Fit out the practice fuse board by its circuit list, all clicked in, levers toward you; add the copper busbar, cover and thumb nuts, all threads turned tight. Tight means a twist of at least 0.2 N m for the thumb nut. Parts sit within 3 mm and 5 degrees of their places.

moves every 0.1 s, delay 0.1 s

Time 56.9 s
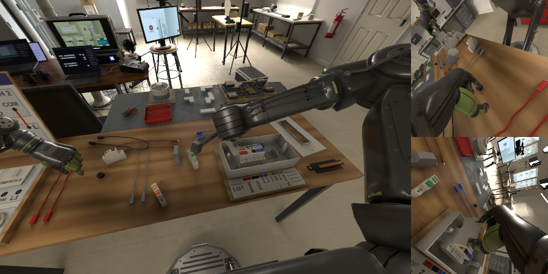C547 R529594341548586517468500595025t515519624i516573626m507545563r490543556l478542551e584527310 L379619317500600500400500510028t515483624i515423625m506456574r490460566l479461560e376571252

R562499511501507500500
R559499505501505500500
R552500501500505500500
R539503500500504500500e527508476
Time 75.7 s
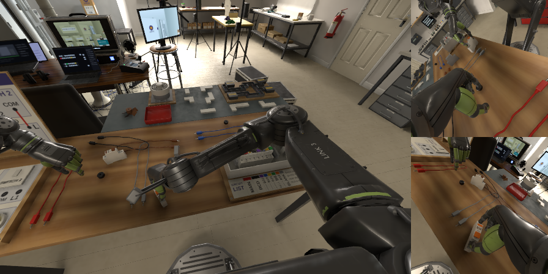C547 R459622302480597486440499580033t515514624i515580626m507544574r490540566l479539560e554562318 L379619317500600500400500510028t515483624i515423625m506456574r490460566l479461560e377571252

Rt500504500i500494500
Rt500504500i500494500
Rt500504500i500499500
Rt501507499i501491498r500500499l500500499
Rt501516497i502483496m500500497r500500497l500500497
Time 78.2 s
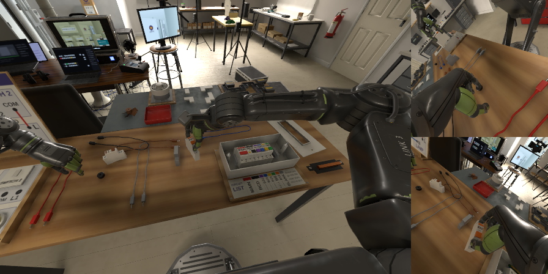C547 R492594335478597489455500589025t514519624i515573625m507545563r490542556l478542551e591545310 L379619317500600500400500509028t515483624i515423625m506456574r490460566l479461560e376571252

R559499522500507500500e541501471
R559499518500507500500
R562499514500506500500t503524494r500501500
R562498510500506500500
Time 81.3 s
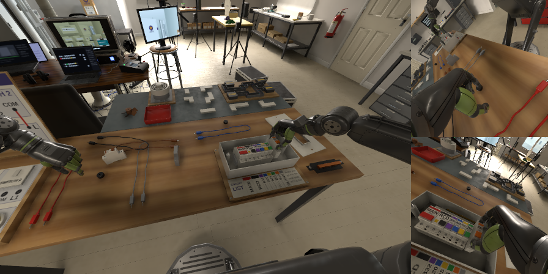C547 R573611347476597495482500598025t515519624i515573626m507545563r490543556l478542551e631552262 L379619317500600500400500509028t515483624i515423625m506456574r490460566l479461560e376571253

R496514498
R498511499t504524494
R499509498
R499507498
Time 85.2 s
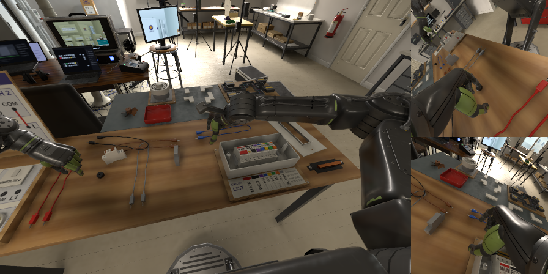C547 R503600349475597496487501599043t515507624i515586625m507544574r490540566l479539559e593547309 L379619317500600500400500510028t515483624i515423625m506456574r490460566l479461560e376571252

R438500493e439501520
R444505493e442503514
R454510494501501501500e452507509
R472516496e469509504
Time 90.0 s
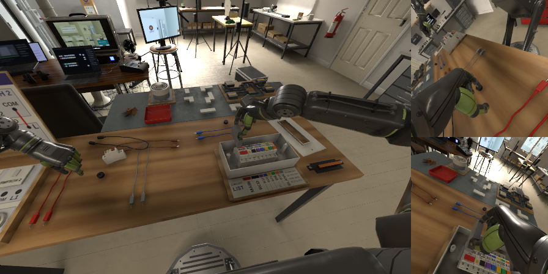C547 R536595350475597497483499599025t515519624i515573625m507545562r490542556l478541551e617547289 L379619317500600500400500509028t515483624i515423625m506456574r490460566l479461560e376571252

R565499499500498500500
R563499498
R557500497500498500500
R550501498
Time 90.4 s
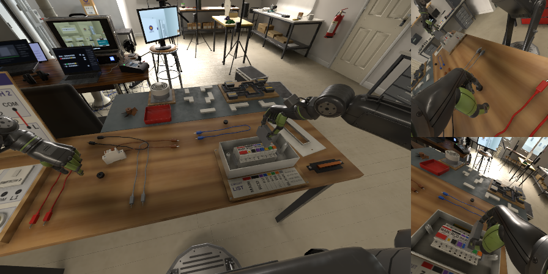C547 R563595349475597496481500598025t515519624i515573625m507545562r490542556l478541551e628549270 L379619317500600500400500510028t515483624i515423625m506456574r490460566l479461560e376571252

R537503498
R523504499
R511503499
hold
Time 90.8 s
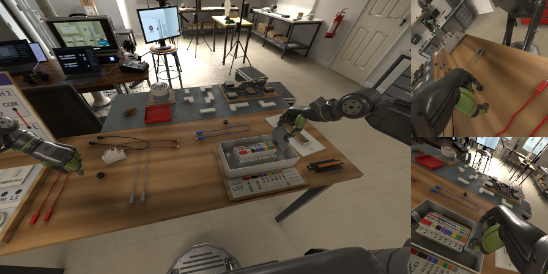C547 R577596349474597495480500598025t515519624i515573625m507545562r490542556l478541551e631550261 L379619317500600500400500510028t515483624i515423625m506456574r490460566l479461560e376571253

hold
R500499499
R500500499
R500507499
R499516498500500499500
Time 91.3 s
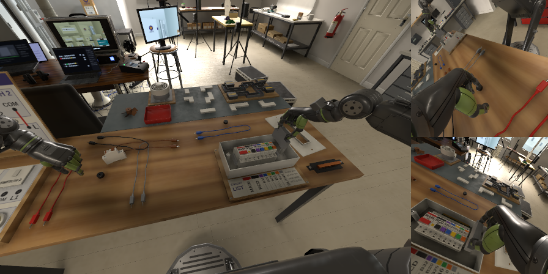C547 R578597349475597495480500598025t515519624i515573625m507545562r490542556l478541551e631550260 L379619317500600500400500510028t515483624i515423625m506456574r490460566l479461560e376571253

R499521498
R499522499
R499518499499500502500
R499513499499500504500
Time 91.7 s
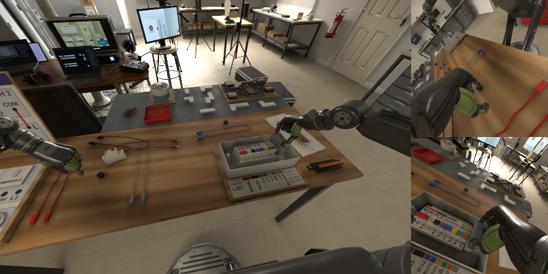C547 R577606349475597495480500598025t515519624i515573625m507545562r490542556l478541551e631551261 L379619317500600500400500509028t515483624i515423625m506456574r490460566l479461560e376571253

R500510499
R500509498
R500509498
R499509499
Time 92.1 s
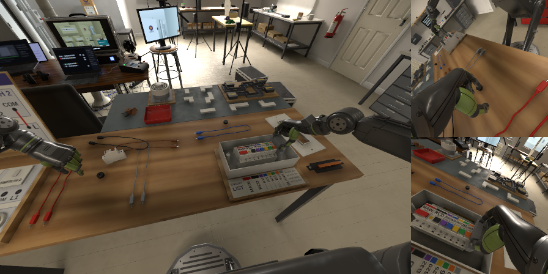C547 R577611348472596494480501598025t515519624i515573625m507545562r490542556l478541551e631552261 L379619317500600500400500509028t515483624i515423625m506456574r490460566l479461560e376571253

hold
R500501499
hold
hold
hold
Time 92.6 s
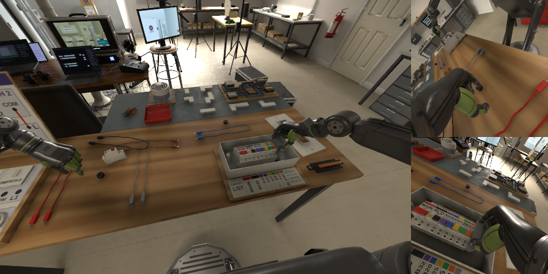C547 R577613348472596494480501598025t515519624i515573625m507545562r490542556l478541551e631552262 L379619317500600500400500509028t515483624i515423625m506456574r490460566l479461560e376571253

hold
hold
R499499499
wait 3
R499503499501500498500
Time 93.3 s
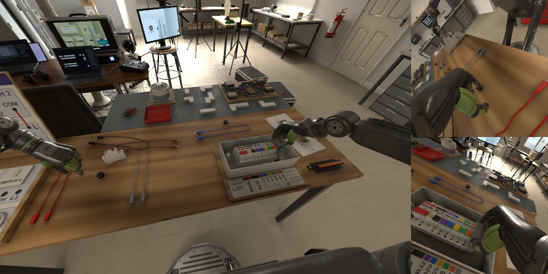C547 R577613348472596494480501598025t515519624i515573625m507545562r490542556l478541551e631552262 L379619317500600500400500509028t515483624i515423625m506456574r490460566l479461560e376571253

R498507499
R497509498501500498500
R497509498
R497509498500499499500
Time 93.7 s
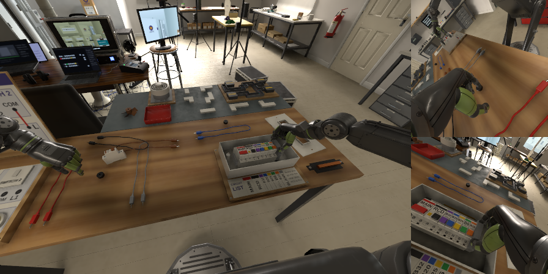C547 R576616349474596495480500598025t515519624i515573625m507545562r490542556l478541551e631552263 L379619317500600500400500510028t515483624i515423625m506456574r490460566l479461560e376571253

R498508499
R498507498
R498510498499498500500
R499512498
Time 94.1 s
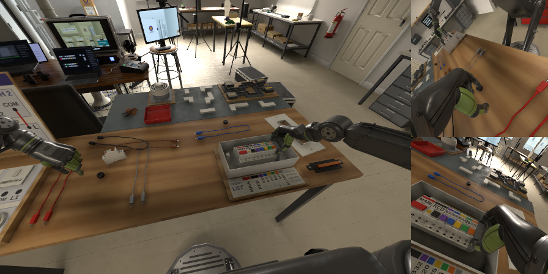C547 R576618349475597496480499598025t515519624i515573625m507545562r490542556l478541551e630553264 L379619317500600500400500509028t515483624i515423625m506456574r490460566l479461560e376571253

R499514498499498500500
R498514498
hold
hold
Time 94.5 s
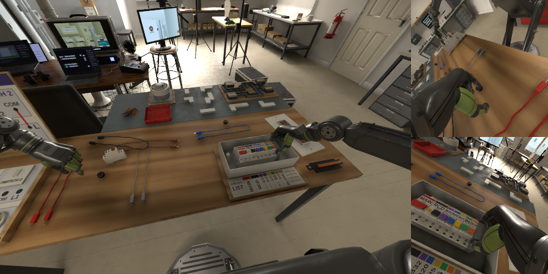C547 R577619350475597495478499598026t516518624i515572625m507545562r490542556l478541551e630553265 L379619318500600500400500510028t515483624i515423625m506456574r490460566l479461560e376571254

R498505497499501500500
R498497497499503500500
R497496498
R498496498501501500500
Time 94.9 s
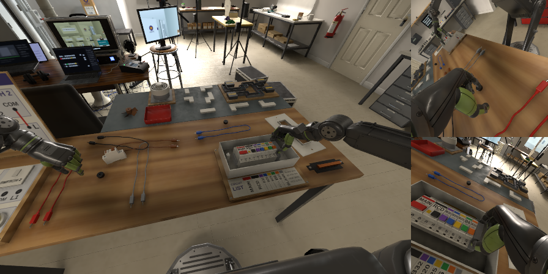C547 R576618348476597494480501598026t514518624i515572625m507545562r490542556l478541551e630553263 L379619317500600500400500510028t515483624i515423625m506456574r490460566l479461560e376571253

hold
hold
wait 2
Rt502512498i501489498
R497496498t499500500i500499500
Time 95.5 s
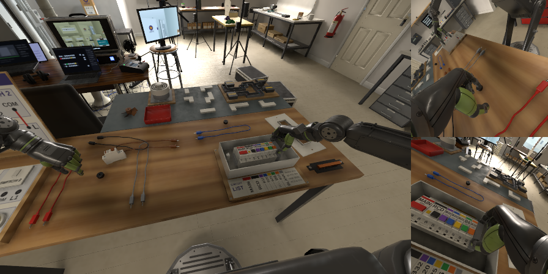C547 R576618348476597495481500598025t514518624i515572625m507545562r490542556l478541551e630553263 L379619317500600500400500509028t515483624i515423625m506456574r490460566l479461560e376571252

Rt500498500i500502500
R498493499t501496500i501503500
R499482499t502490500i501510500m500499503r500499502l500499501
R503471498500501499500t501486500i500515500m500499506r500497503l500499503
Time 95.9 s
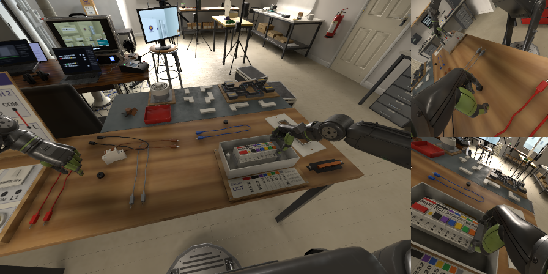C547 R576617348475597495481500598029t513516624i515575625m507545562r490542556l478541551e630552263 L379619317500600500400500509028t515483624i515423625m506456574r490460566l479461560e376571252

R512462496500509496500t501490500i500512500r500498506l501498506
R522461493500518494500i500505500m500500506l500500504
R532475490500526491500m500500506r500500503l500500502
R538491489499531489500r500500502l500500502
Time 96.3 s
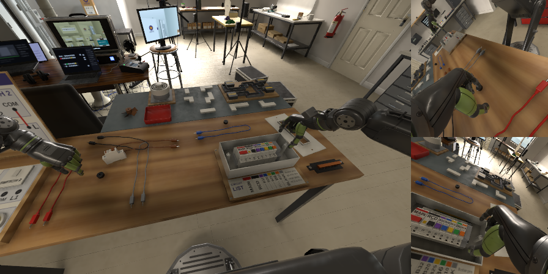C547 R583601347481598499499500600048t515504624i515589625m507544570r490540562l478540556e632551258 L379619317500600500400500510028t515483624i515423625m506456574r490460566l479461560e376571252

R540498489498533488500t500501500r500500502
R541499490496534488500m499500501r500500502
R541500490494533489500r500500502l500500502
R541501490493533490500m500500501r500500502
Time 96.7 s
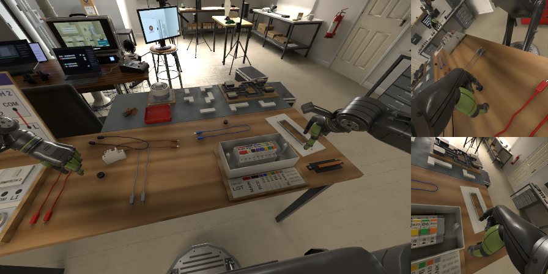C547 R600600342498600501546500589047t515504624i515589625m506544574r490540564l478540557e633550255 L379619317500600500400500510028t515483624i515423625m506456574r490460566l479461560e376571253

R541501490492533490500
R542501491491534491500l501499501e495499522
R542505491489534492500e493497524 Le500499500
R539512491489531494500
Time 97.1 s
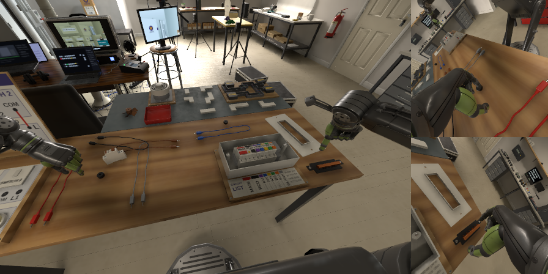C547 R618601338508599488583500556047t515504624i515589625m506544574r490540566l479539559e631551261 L379619317500600500400500509028t515483624i515423625m506456574r490460566l479461560e376572253

R529526494492523496500
R516538496495513498500
R507535497
R502524498
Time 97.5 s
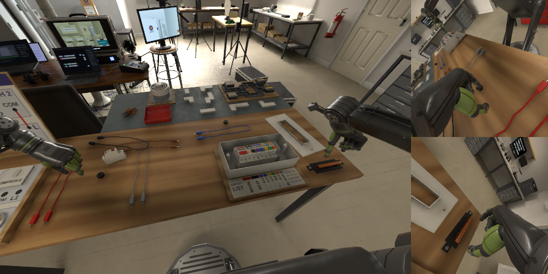C547 R629613335507597475596501529047t515504624i515589625m506544574r490540566l479539560e629551268 L379619317500600500400500509028t515483624i515423625m506456574r490460566l479461560e376571252

R500512498500500500500
R499503499
hold
hold
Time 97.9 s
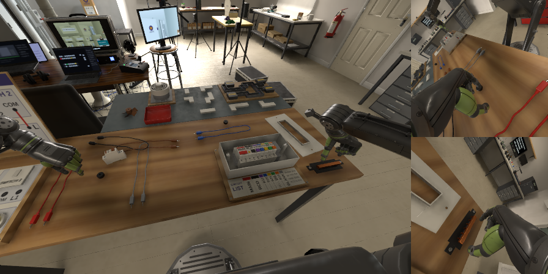C547 R629618335507597475596501529047t515504624i515589625m506544574r490540566l479539560e628552270 L379619317500600500400500509028t515483624i515423625m506456574r490460566l479461560e376571252

R500499499
Rt500498500i501503500m500500504
Rt500493501i503508501m499504522
Rt500488500i506510500m498527543
Rt500487498i506510499m498552544
Rt500491498i506509498m499555527
